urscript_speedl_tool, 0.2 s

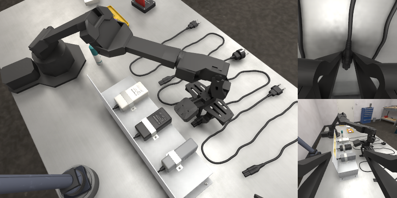R 105 352 -4, -42 36 83, 89 1 45, 66. L 115 619 259, -10 98 -15, 58 -7 -81, 21. Camera 633, -7 88 48, 100 8 0

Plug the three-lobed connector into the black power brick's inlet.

speedl(in_tool([0.000, 0.000, 0.000, 0.00, 0.00, 0.00]), a=5) # right
rq_move(0) # right
speedl(in_tool([-0.016, -0.020, -0.043, 0.09, -0.06, -0.07]), a=5) # left
rq_move(211) # left
